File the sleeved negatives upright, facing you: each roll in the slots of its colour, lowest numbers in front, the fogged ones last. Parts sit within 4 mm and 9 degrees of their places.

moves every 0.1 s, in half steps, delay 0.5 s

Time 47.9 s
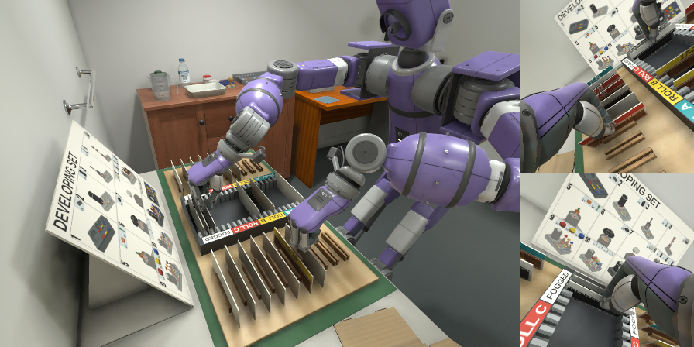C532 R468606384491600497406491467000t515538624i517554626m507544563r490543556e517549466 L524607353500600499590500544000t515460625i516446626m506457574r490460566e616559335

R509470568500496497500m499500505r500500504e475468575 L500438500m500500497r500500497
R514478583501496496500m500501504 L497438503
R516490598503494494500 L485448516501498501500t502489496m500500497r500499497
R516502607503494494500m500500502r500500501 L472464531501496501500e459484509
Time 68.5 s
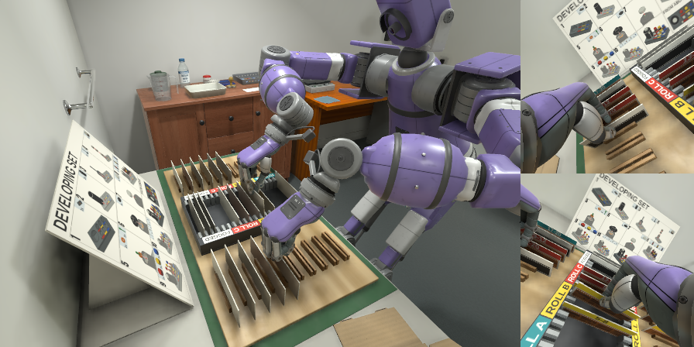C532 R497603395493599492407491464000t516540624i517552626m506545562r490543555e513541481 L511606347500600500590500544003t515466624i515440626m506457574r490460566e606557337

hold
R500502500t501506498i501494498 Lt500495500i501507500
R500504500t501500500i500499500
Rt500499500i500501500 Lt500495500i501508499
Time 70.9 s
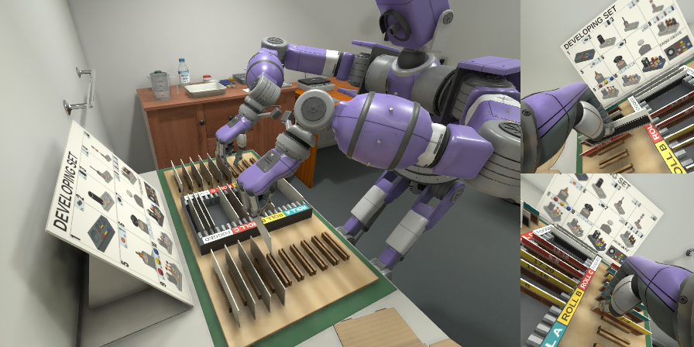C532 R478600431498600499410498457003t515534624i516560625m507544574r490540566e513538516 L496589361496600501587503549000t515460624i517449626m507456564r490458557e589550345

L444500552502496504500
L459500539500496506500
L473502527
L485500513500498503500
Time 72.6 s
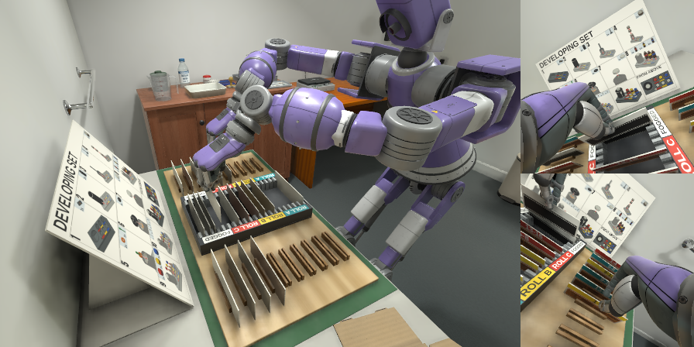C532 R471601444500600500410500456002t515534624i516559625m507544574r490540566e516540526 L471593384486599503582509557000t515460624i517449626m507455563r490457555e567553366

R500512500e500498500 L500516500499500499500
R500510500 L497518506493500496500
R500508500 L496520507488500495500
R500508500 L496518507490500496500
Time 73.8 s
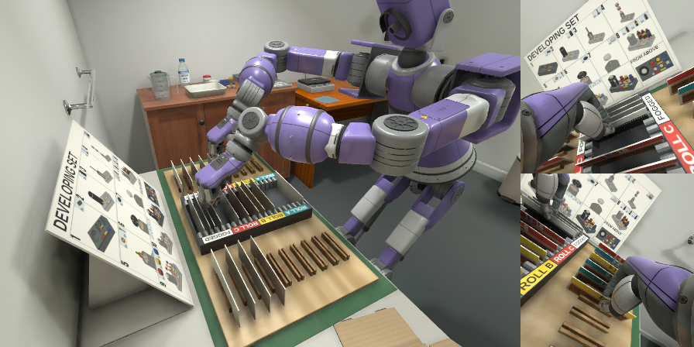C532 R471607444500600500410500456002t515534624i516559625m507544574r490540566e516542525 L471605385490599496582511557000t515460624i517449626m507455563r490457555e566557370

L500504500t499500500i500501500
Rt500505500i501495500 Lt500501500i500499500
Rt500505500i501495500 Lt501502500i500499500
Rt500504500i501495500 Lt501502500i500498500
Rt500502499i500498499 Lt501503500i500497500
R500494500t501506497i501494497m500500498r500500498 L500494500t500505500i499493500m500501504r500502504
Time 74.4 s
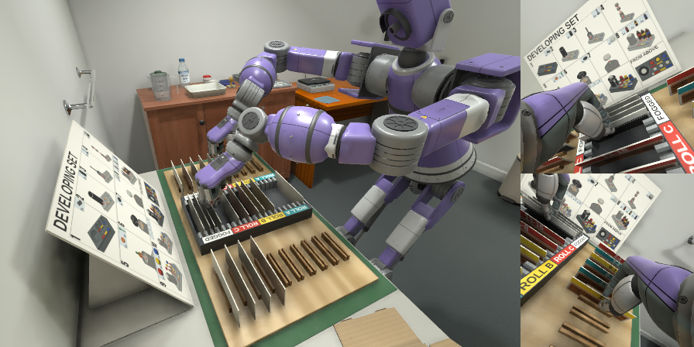C532 R471607444500600500410500456000t515538624i516557625m507543574r490540566e516542525 L471606385490599496582511557000t515461624i517448626m507455563r490457555e566558370

R500486500t501510495i501490495m500500497r500500497 L501488499t500503500i499494500m500503505r500503506
R500464500t501511496i502490496m500500497 L512476484500502500500t500501500m500501508r500502508
R500446500m500500497r500500497 L528470466500504497500m500500504
R501438499m500500497r500500497 L544472445501504496500m500499504r500500504e541480443
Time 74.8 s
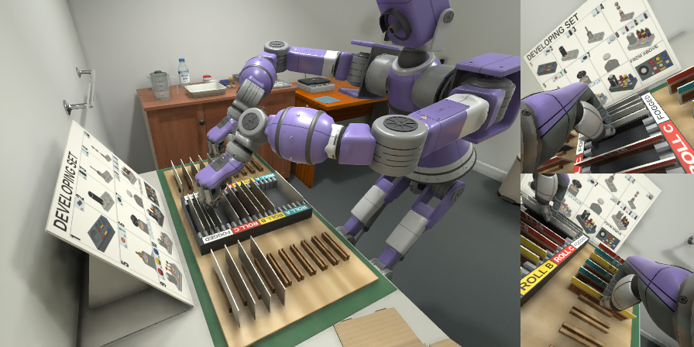C532 R471607444500600500410500456000t515540625i517554626m507543574r490540566e516542525 L471606385490599496582511557000t515463625i517446626m507455563r490457555e566558370

R503440497t501509497m500500497 L555478431503506494500
R515450484m500500497r500500497e501476493 L563490419503508494500m500500502r500500502
R527464468497502500500e496476478 L567500415503510494500m500500502
R543480447496504502500m500500497r500501497e491482468 L569506412502510491500
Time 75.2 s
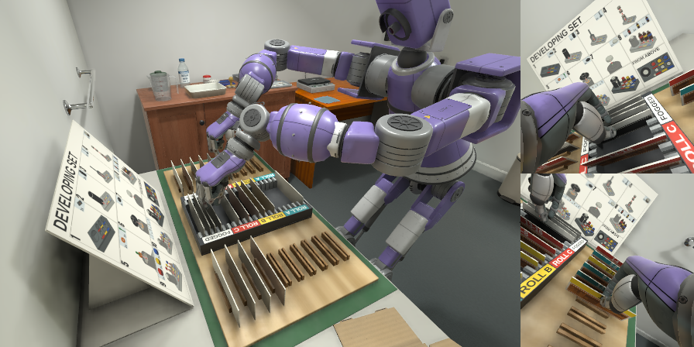C532 R471600444500600500410500456000t515541624i517553625m507544571r490540563e516540526 L474602382490599496582510556003t515466625i516440626m507456570r490459563e568556365

R555494434496506502500e486488453 L569506412502510491500
R564500423494508503500m500500497r500501498e484490440 L564504420503508494500
R570502417493508502500e485490430 L558506431503506494500
R572502414493506502500e488490421 L543504447501506496500
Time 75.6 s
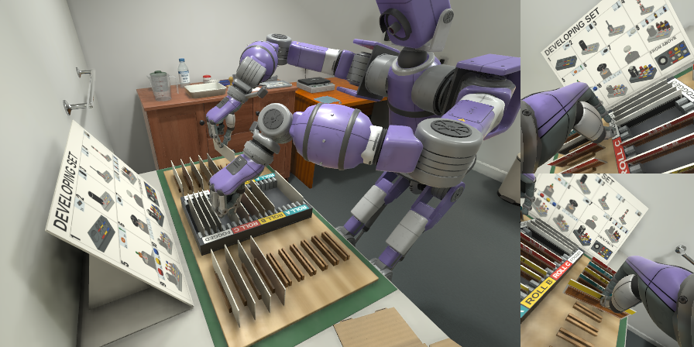C532 R473590441500600500410499456000t515541624i517553625m507544567r490540560e517536526 L485599368493600498585507552003t515466625i516440626m507456573r490459566e577554354

R571500416493506502500m500501499r500501499 L528500463500504497500
R564502423493506502500 L515500481
R558502433493506502500
R543500450496504502500e503496440
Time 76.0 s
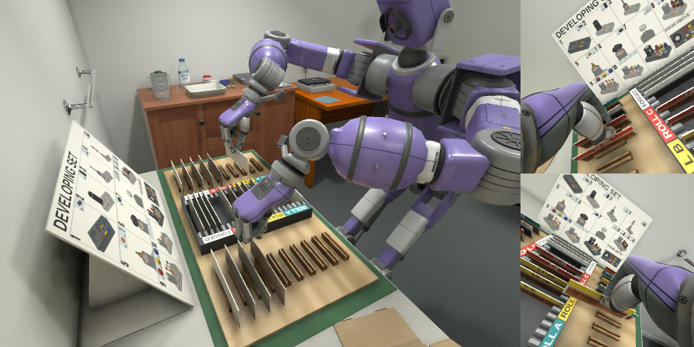C532 R485589427498600496408496460000t515541624i517553625m507544564r490541557e514533516 L499600350498600500589502546003t515466625i516440626m507456574r490459566e593554343

R529500465496502502500e504494460
R515500481497502500500
hold
hold
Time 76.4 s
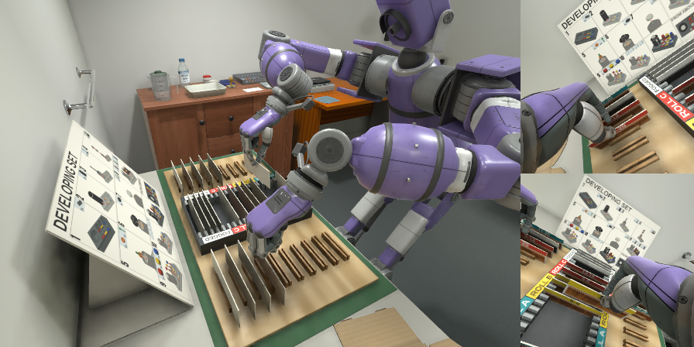C532 R500589409496600491407493465000t515541624i517553625m507545563r490542556e512532499 L504600343500600500590500544003t515466625i516440626m507456574r490459566e601554339

hold
R501512501 L500502500
R501524501501500501500 L500506500
R501530501 L500508500
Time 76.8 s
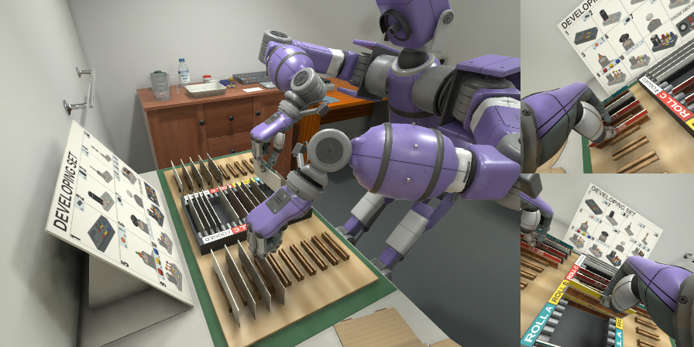C532 R505589403495599488406491467000t515541624i517553625m507545563r490543556e513531490 L504600343500600500590500544003t515466625i516440626m507456574r490459566e601554339

R501532501500500503500 L500510500
R500532500t502509497r500501500 L500512500
R499530501 L499512501
R497522503 L499514501
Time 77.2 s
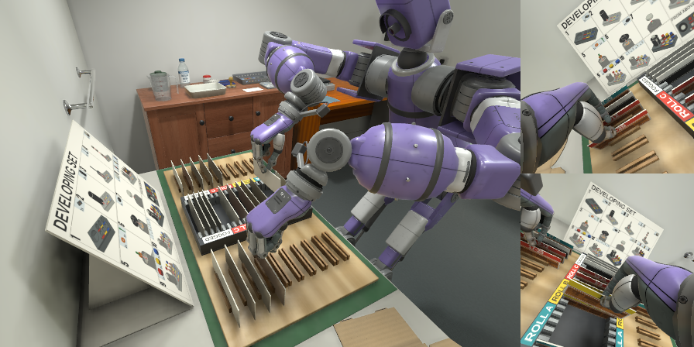C532 R505591403495599489406492467000t515541624i517553625m507545563r490543556e513532489 L504600343500600500590500544003t515466625i516440626m507456574r490459566e601554339

R496518507 L500514500
R497516506e500504500 L500514500
R500518500503500500500e501498493 L500512500
R503518494507500504500e502504480 L500510500
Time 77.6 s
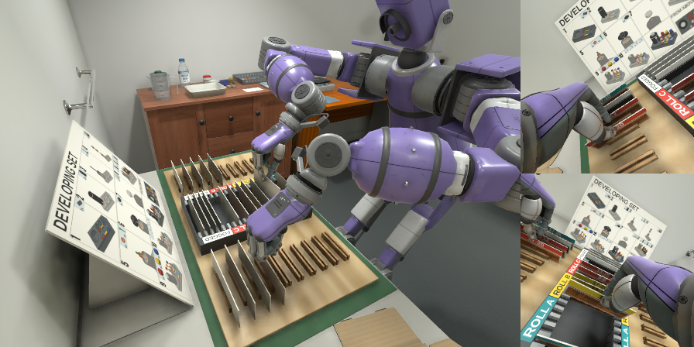C532 R505597403494599489406490467000t515541624i517553625m507545563r490543556e512535488 L504603344500600500590500544003t515466625i516440626m507456574r490459566e601555339

R504520493510500507500e503504473 L499508499
R504518493509500505500 L500508500
R503512494507500504500 L500504500
hold
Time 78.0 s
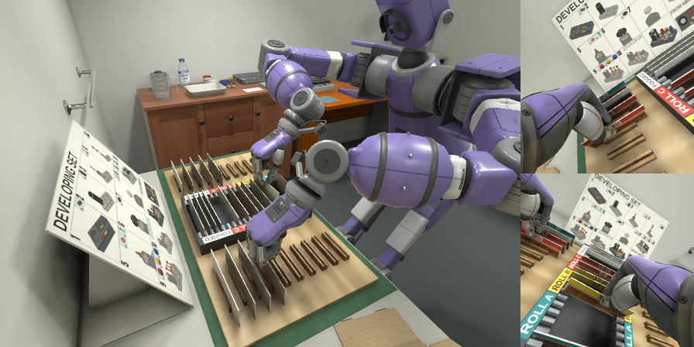C532 R505601404494599489406490467000t516541624i517553625m507545563r490543556e512538489 L504605344500600500590500544003t515466625i516440626m507456574r490459566e601556339

R501502499
hold
hold
R500502500t501505498i500495498 Lt499494500i500506500
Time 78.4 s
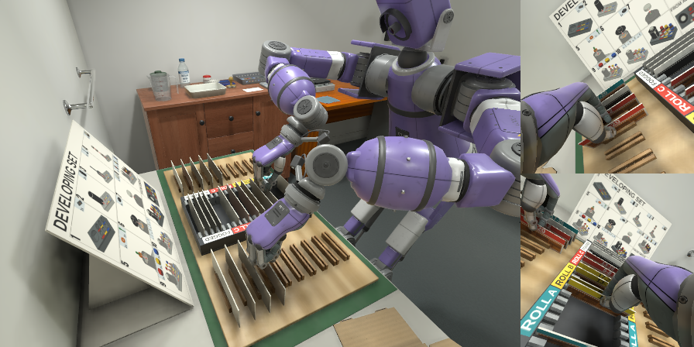C532 R505605403490599495406489466000t516541624i517553625m507545563r490543556e512538484 L504607344500600500590500544003t515466625i516440626m507456574r490459566e600557339

R500504500t500501500i500499500
Rt500499500i500501500 Lt500494500i501507500
Rt500498500i500502500 Lt500495499i501505499
Rt500498500i500502500 Lt501495498i501506498
Rt500497500i500503500 Lt501491497i502510497m500500498r500500497
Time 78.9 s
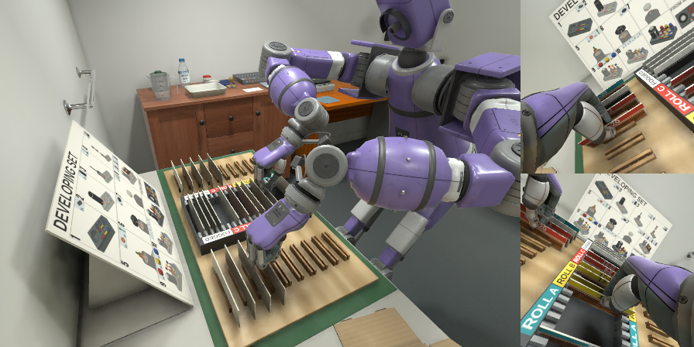C532 R505605402490599496407489466000t516541624i517553625m507545563r490543556e513538482 L504607344500600500590500544003t515466625i516440626m507456574r490459566e601557339

R500494500 L500494500t501488495i502513495m500500497
R499488501 L500484500t501489496m500500497r500500497
R486476512501500499500 L500464500t501488496m500500497r500500497
R471468525501498499500 L500448500m500500497
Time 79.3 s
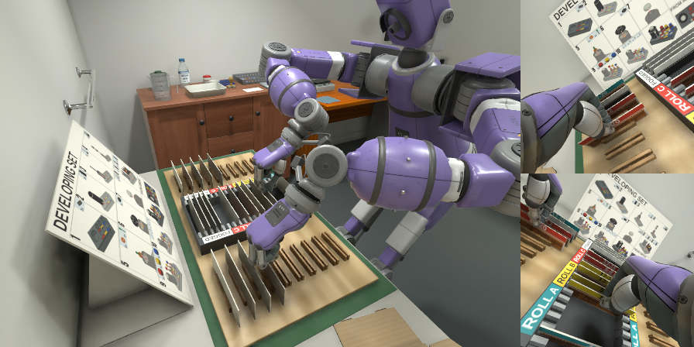C532 R505606402490599496407489466000t515539624i517555625m507545563r490543556e512539482 L504607344500600500590500544000t515460625i516447626m507456574r490459566e601557339

R455470540501496496500m500500502r500499502 L500438500m500500497r500500497
R446478551501496496500t500499500i499501500m500499505r500498506e496486567 L499440504e494468500
R436490558501496496500t500498500m500499504r500497507e499490572 L488448519500498500500m500500497r500499497
R429498563501494496500i499501500m500499507r500498506 L479462535501496501500
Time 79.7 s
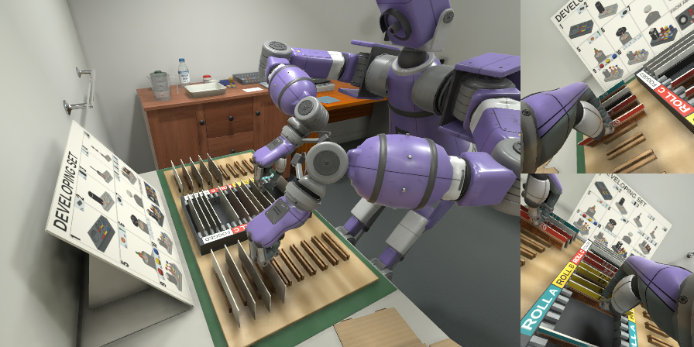C532 R505604403490599497407489466000t515537624i517557625m507545563r490543556e512538483 L504605343500600500590500544000t515460624i516448626m507456571r490459563e601556339

R428504564503494494500m499500504r500499504 L466482555502496504500
R428506567503494494500m499501504r500500503 L455496573502494507500m500500497r500499498
R430504566501494496500m500500502e511504559 L450500585502492507500
R431504564501496496500m500500502 L446500589502492507500
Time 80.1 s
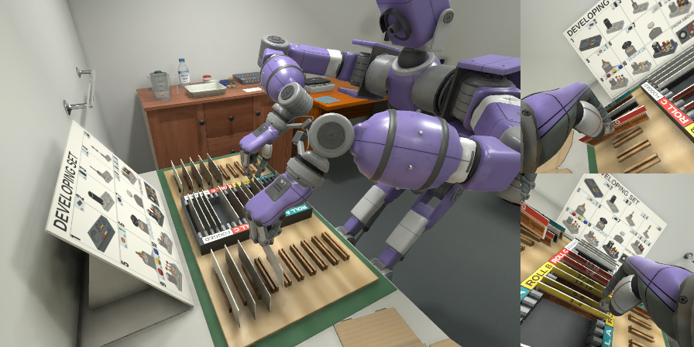C532 R493599413493600497407492463000t515536624i516558625m507544567r490541561e512535498 L503591345500600500589500545000t515459624i516448626m507456567r490459559e599550340

R433502558503496497500m500500502 L444500595503492508500
R443506551503496497500m500500502 L446504592502490507500e433500553
R455502540501496499500 L449502586502492507500e436496555
R469500528 L454500577502492507500e446498554
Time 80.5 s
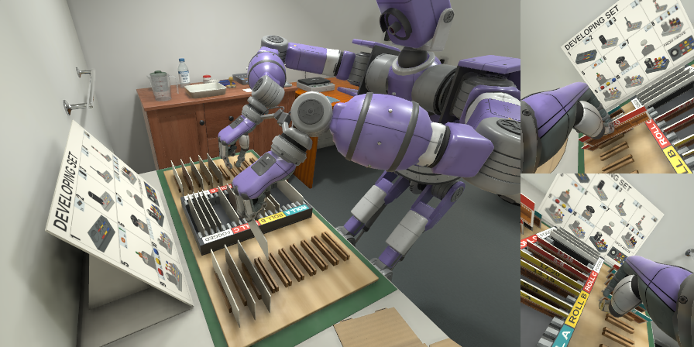C532 R480600426497600499409497459002t515535624i516559625m506544571r490540565e512536509 L496589357496600501588503548000t515459624i516448626m507456564r490458557e592549343

R485498513500498500500 L465496557503494506500
R496502504 L476502538
L488502519500498503500
hold
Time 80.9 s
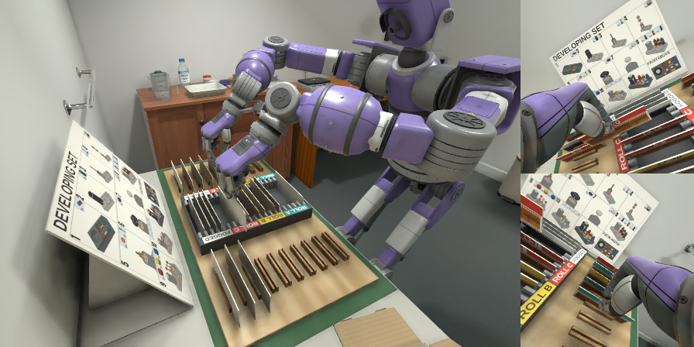C532 R467600438499600500410500456002t515535624i516559625m506544574r490540566e514538518 L484589376491600502584506554000t515459624i516448626m507456563r490457556e579550353

hold
L501500499
hold
hold
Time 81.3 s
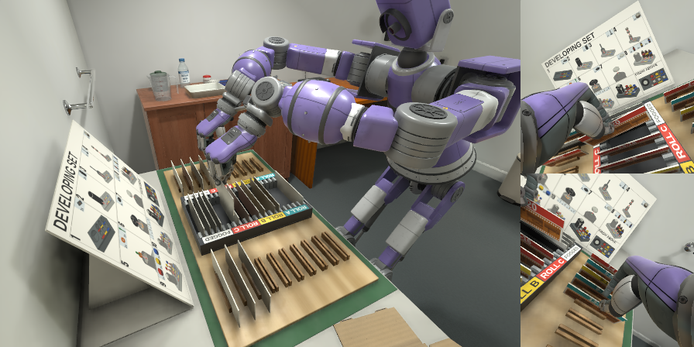C532 R464600440500600500411500455002t515535624i516559625m506543574r490540566e515538521 L477589388488599503582508557000t515459624i516448626m507456563r490457556e570550363

R501502499 L500512500501504499500
R501504499 L501522499501508499500
R500508500 L500530497500508500500
R500510500 L499532499
R500512500 L500532500501502501500
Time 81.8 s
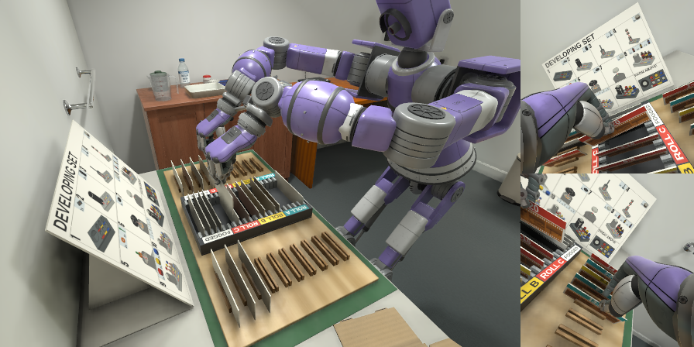C532 R465600440500600500411500455002t515535624i516559625m506543574r490540566e515538521 L477589388487599503582509557000t515459624i516448626m507456563r490457556e570550363

R500512500 L500528500
R500514500 L503522497500500500500t503488496m500499500r500499500
R500514500e500500500 L504518496
R500514500e500496497 L501518496
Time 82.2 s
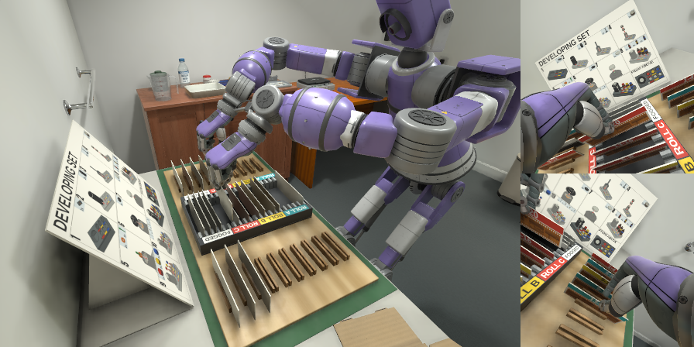C532 R465601440500600500411500455002t515535624i516559625m506543574r490540566e515539520 L477594387488599504584508553000t515459624i516448626m507456563r490457556e570552362

R500510500e498502496 L500518500499500499500
R500510500 L499518504493500496500
R500510500 L496520507488500495500
R500506500 L495516506490500496500
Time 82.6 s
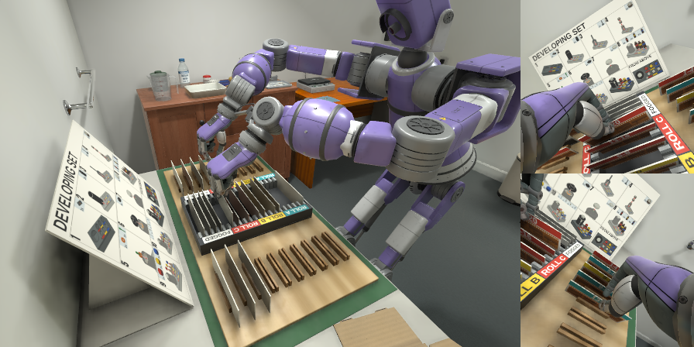C532 R465604440500600500411500455002t515535624i516559625m506543574r490540566e514540520 L478599387488599504584508553000t515459624i516448626m507455563r490457556e571555361

L497514506493500496500
R500502500
L499502501
hold
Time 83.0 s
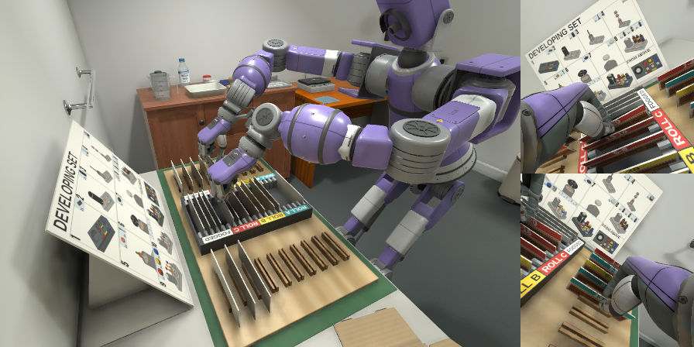C532 R465607440500600500411500455002t515535624i516559625m506543574r490540566e514540520 L478603387490599501585508553000t515459624i516448626m507455563r490457556e571557362

hold
hold
hold
Ri500499500 L501502501t502490497i502510497
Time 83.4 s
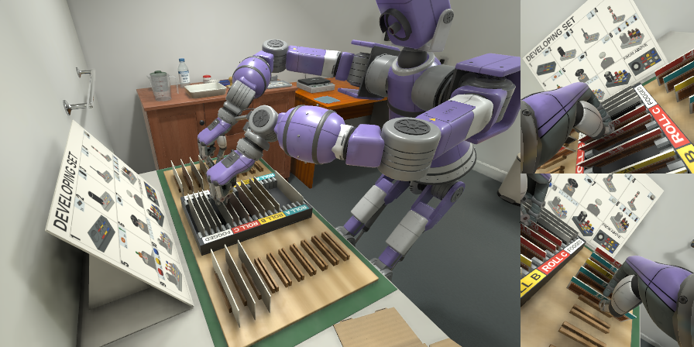C532 R465607440500600500411500455002t515535624i516559625m506543574r490540566e514541520 L477605388492600496585509552000t515459624i516448626m507455563r490457556e568557365

Rt500504500i500496500 Lt501496499i501504499e501496499
L500504500t500501500i500500499
Ri501495500 Lt500501500i499499500
Rt500503500i501495500 Lt500502500i499499500
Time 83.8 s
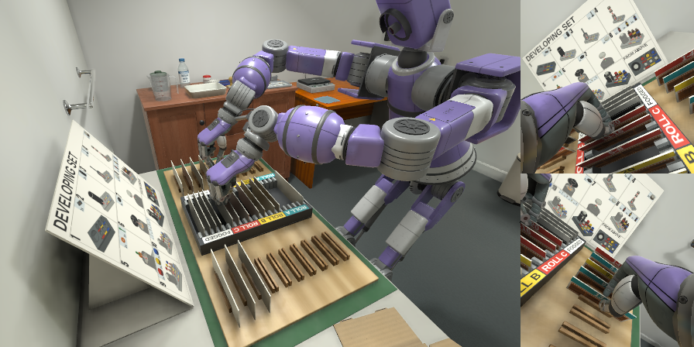C532 R465607440500600500411500455002t515535624i516559625m506543574r490540566e514541520 L477605388492600497585509552000t515459624i516448626m507455563r490457556e568557365

Rt500503501i501495500 L500498500t500502500i500498500
R500494500t500501500i500498499 L500494500t500505500i499496499
R500484500t500503498i500495498m500500499 L501486496t500506500m500499503r500502504
R500466500t501508496i501492496m500500497r500500497 L509476481t500507500m500501507r500501505
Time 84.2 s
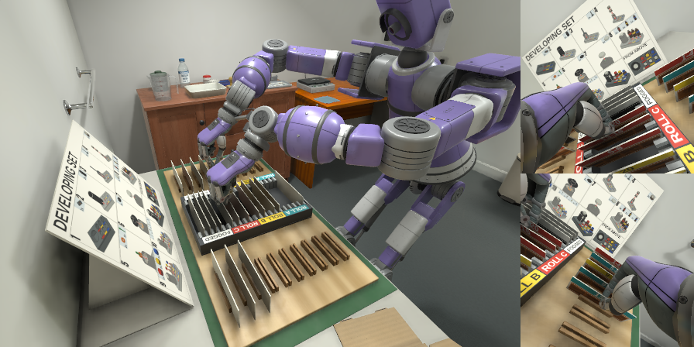C532 R465607440500600500411500455000t515538624i516556626m506543574r490540566e514541520 L477606388492600497585509552000t515460624i516446626m507455563r490457556e568557365

R500448500t501513495i501492496 L517468461500502497500i500498500m500501504r500501505
R500436500t501514495i501494497m500500497r500500497 L527470435501504496500t500502500m499501506r500501505e535480456
R504436498t502513496m500500497r500500497 L534478420501506496500t500499500m499501505r500501504e546482447
R516448488499502499500t502512496m500500497 L539492406501506496500t500498500m500501504r500501504e554492444
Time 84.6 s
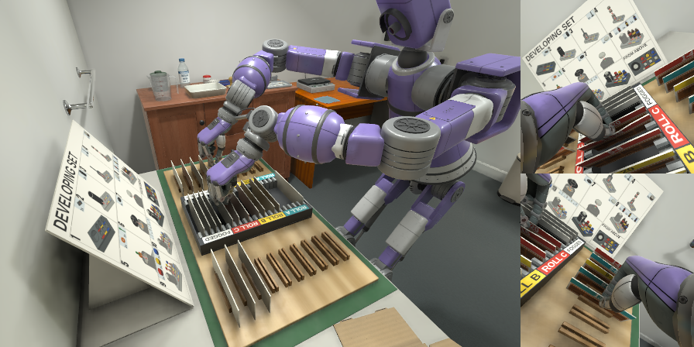C532 R465606440500600500411500455000t515537625i517551625m506543574r490540566e514540520 L477605388492600497585509552000t515464624i516442625m507455564r490457557e569557365

R531464477497504500500m500500497r500500497 L541500402503506494500t500498500m500500502r500501502e558498448
R549480464497504500500 L542504397503504494500m500500501e559500453
R561492453496504502500i501495497m500500497r500501497 L542506400503504494500m500500501e556500459
R571502448496506502500e494486468 L539506409503506494500m500500501e549500466
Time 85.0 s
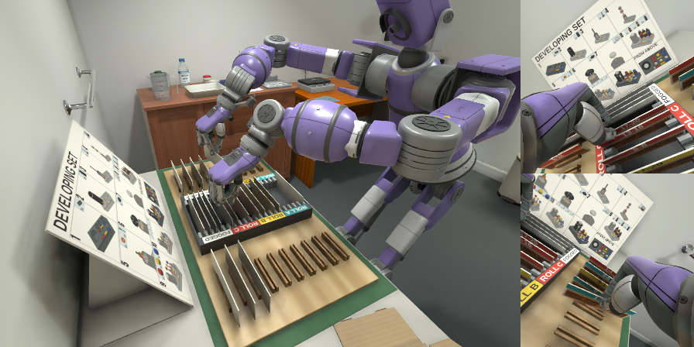C532 R465595440500600500411500455000t515537624i517549625m506544571r490540563e515537521 L481600378493600497586507551005t515468624i516441625m506456570r490459563e572554360

R578502444496506502500m500500497r500501498e492488458 L536504416
R581500441493506502500e494486454 L525502436503504497500
R581502441493506502500i501495498m500501498r500501499 L518502457
R578502444496506502500 L508500480
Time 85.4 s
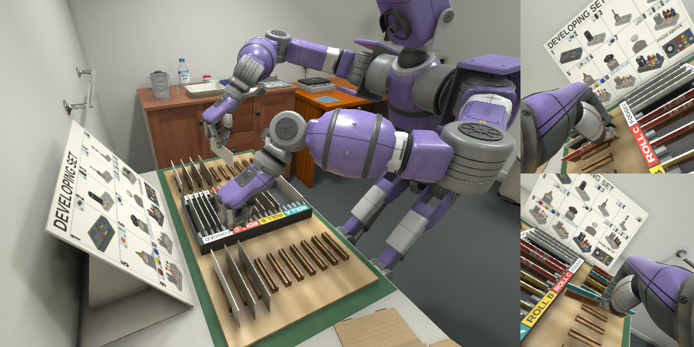C532 R473589435499600498410499457000t515537624i517549625m506544567r490540559e515533520 L490599358497600498588504547003t515466624i516441625m506457574r490460566e584553348

R579500442494506500500
R575500447494504500500
R567502453496504502500e501490439
R551500462496504502500e505488447
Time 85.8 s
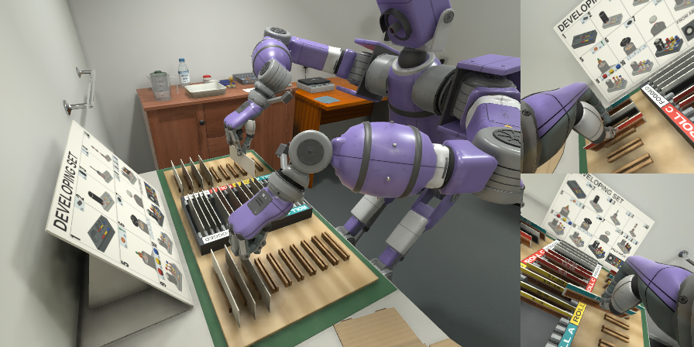C532 R491589421497600493408495462000t515537624i517549625m506544564r490542557e514530509 L497600341500600501590500544003t515466624i516441625m506457574r490460566e594553342

R534500474t503513496i501496498r500501499
R516502488
R506500497 L500498500
hold
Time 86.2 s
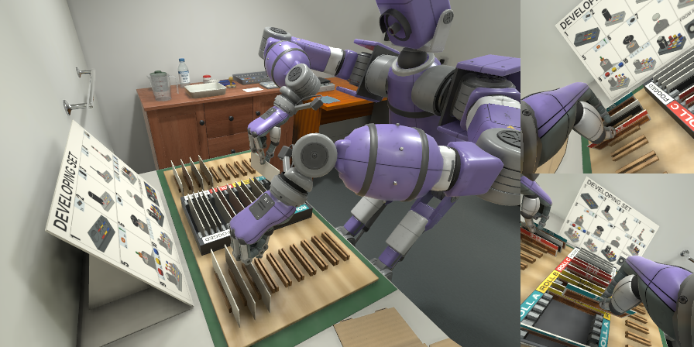C532 R505589411496599490406493465000t515537624i517549625m506545563r490542557e513529499 L497600340500600500590500544003t515466624i516441625m506457574r490460566e595553342

hold
R496510499501504496500 L500502500
R493522499504506490500 L500504500
R496530499504504490500 L500508500
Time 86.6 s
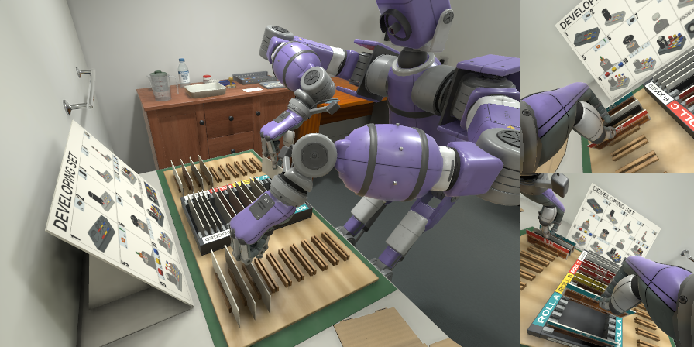C532 R511589406495599489406492467000t515538624i518549625m506545563r490543556e514528490 L498600340500600500590500544003t515466624i516441625m506457574r490460566e595553342

R496530499503502494500 L500510500
R497532500 L501512501
R499528501 L500514500499500499500
R499524504 L500514500
R497516506 L500514500
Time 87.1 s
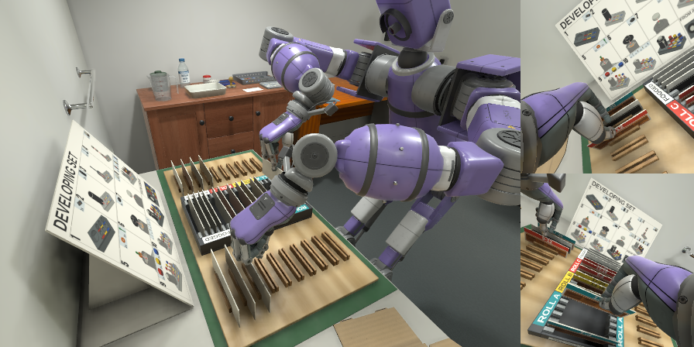C532 R511591406498599490405495469000t515538624i518549625m506545563r490543556e513529490 L498601340500600500590500544003t515466624i516441625m506457574r490460566e595553342

R499516504 L500512500
R500518500503500500500e501504490 L500512500
R501518496507500504500e503500476 L500510500
R502516491510502507500e504500466 L500510500
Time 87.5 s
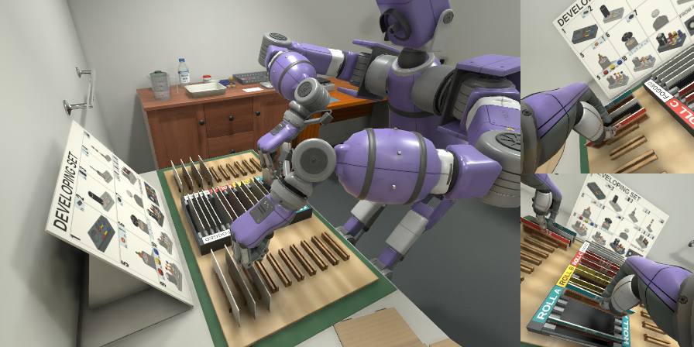C532 R510598406501600491405498470000t515538624i518549625m506545563r490543556e512533489 L498603340500600500590500544003t515466624i516441625m506457574r490460566e595554342

R504518493510502504500e504502469 L500506500
R504516493509500502500 L500506500
hold
hold
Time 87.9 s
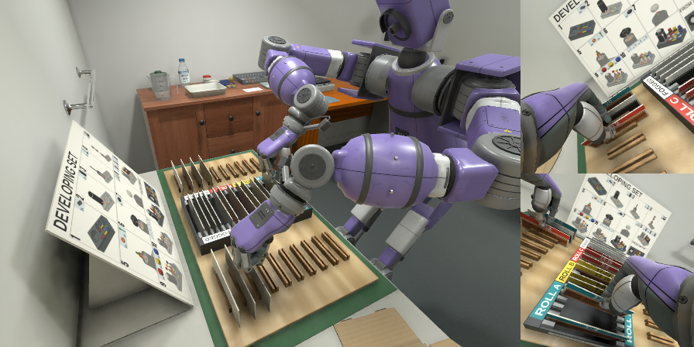C532 R510601407501600492405498470000t516538624i518549625m506545563r490543556e512535488 L498606340500600500590500544003t515466624i516441625m506457574r490460566e595555342

Rt503513495i500496498
R500500500
hold
hold
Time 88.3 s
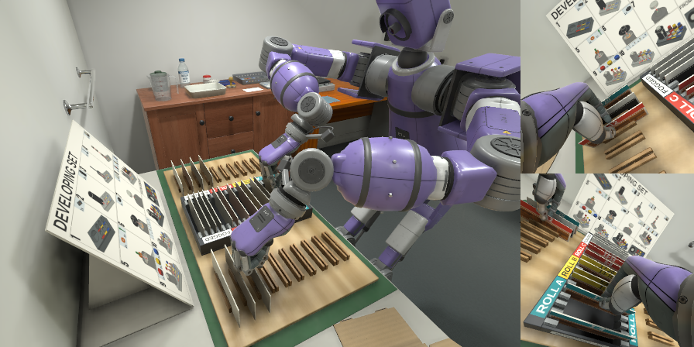C532 R510605405498600499404498470000t516538624i518549625m506545563r490543556e513535482 L498607340500600500590500544003t515466624i516441625m506457574r490460566e594556342

hold
hold
Rt503513496
R500502500t501506498i500498499 Lt500495500i500504500
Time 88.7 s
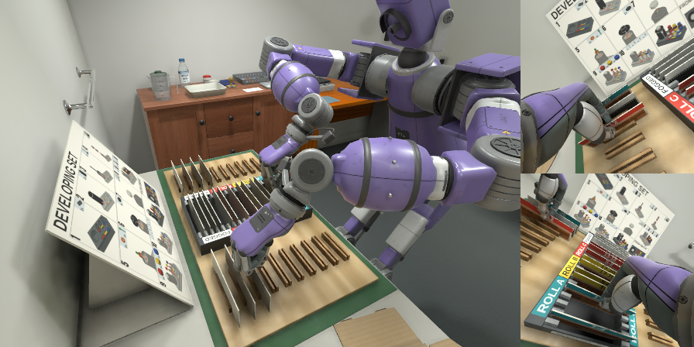C532 R511605405497600499405497470000t516538624i517549625m506545563r490543556e513535482 L498607340500600500590500544003t515466624i516441625m506457574r490460566e594556342

R500504500t500499500i500501500
Lt500495500i500505500
Rt500499500i499502501 Lt500496500i501505500
Rt500499499i499504501 Lt500496500i501505500
